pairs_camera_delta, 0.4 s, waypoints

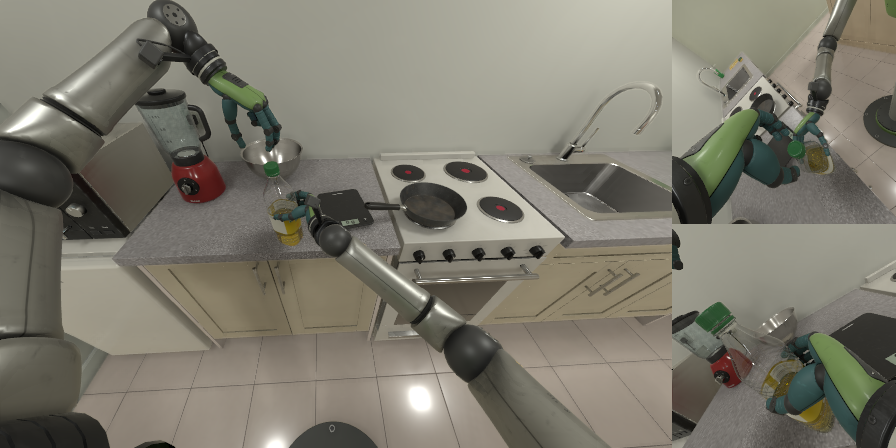R -147 -52 647, -90 -2 44, 32 -72 62, 66, tips 14 3 124, 20 85 126, 4 85 125, -12 82 122, -27 83 109. L -182 -182 506, 1 73 69, -99 -9 11, 50, tips 15 -14 125, 23 -79 126, 6 -79 125, -10 -40 66, -21 -40 59. Camera 547, 0 -73 -68

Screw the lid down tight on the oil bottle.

R: position x=+27 y=-48 z=-10 rotation rx=+0.3 ry=-0.2 rz=+0.1 grip=-15 thumb thumb_x=+1 thumb_y=+17 thumb_z=+0 index index_x=+1 index_y=-10 index_z=-1 middle middle_x=+0 middle_y=-3 middle_z=+0 ring ring_x=+1 ring_y=-4 ring_z=+0 little little_x=+0 little_y=+0 little_z=+0 | L: position x=-52 y=+9 z=-37 rotation rx=-0.6 ry=-10.2 rz=-9.6 grip=-1 thumb thumb_x=+1 thumb_y=+0 thumb_z=+0 index index_x=+0 index_y=+0 index_z=+0 middle middle_x=+0 middle_y=+0 middle_z=+0 ring ring_x=+0 ring_y=+0 ring_z=+0 little little_x=+0 little_y=+0 little_z=+0
